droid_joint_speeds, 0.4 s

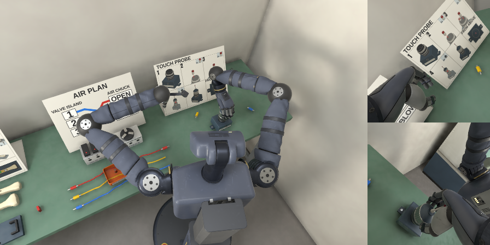R joints 124 20 -127 86 -41 107 21, 459 -167 125, 0 0 -100, -87 -48 0, 50, tips 15 15 125, 22 80 126, 4 80 126, -13 74 122, -28 76 109. L joints 114 48 -88 121 79 -88 72, 485 150 192, 0 0 -100, -100 2 0, 23, tips 15 -28 124, 23 -65 126, 6 -66 126, -10 -41 66, -21 -39 60. Torso joints 583. Base. Camera -262 183 1170, 53 -10 -84, -10 -99 5

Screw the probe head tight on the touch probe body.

[0.00, -0.01, 0.00, -0.01, 0.00, 0.00, 0.01, 0.40, -0.001, -0.019, 0.001, 0.001, 0.013, 0.000, 0.000, 0.010, 0.001, 0.000, 0.017, 0.000, 0.000, 0.017, 0.000, 0.00, 0.00, 0.00, 0.00, 0.00, 0.00, 0.00, 0.77, 0.000, 0.000, 0.000, 0.000, 0.000, 0.000, 0.000, 0.000, 0.000, 0.000, 0.000, 0.000, 0.000, 0.000, 0.000, 0.000, 0.000, 0.000, 0.000]
